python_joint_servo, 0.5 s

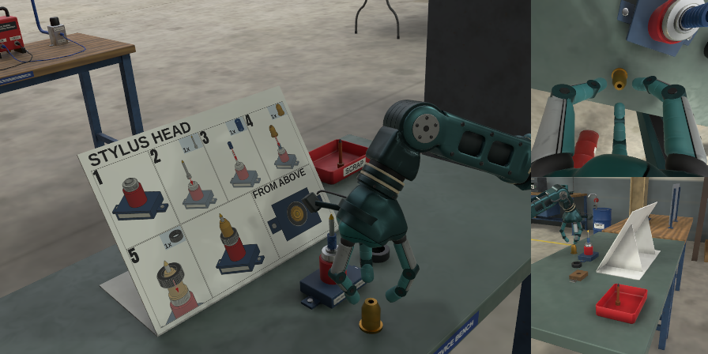R joints -54 32 83 14 -77 160, 371 439 933, 0 0 -100, -25 -97 0, 44, tips 0 -31 153, 27 15 152, -26 15 152. Torso joints 724. Camera -39 997 1448, 67 -60 -43, -69 -71 -8
arm.servo_j([-0.934, 0.550, 1.456, 0.249, -1.349, 2.791])
arm.gripper.move(0.044)
arm.move_thumb(0.000, -0.031, 0.153)
arm.move_index(0.027, 0.015, 0.152)
arm.move_middle(-0.026, 0.015, 0.152)
torso.move(0.724)

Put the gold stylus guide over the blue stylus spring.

arm.servo_j([-0.934, 0.520, 1.342, 0.260, -1.211, 2.754])
arm.gripper.move(0.031)
arm.move_thumb(0.000, -0.022, 0.153)
arm.move_index(0.020, 0.011, 0.152)
arm.move_middle(-0.019, 0.010, 0.152)
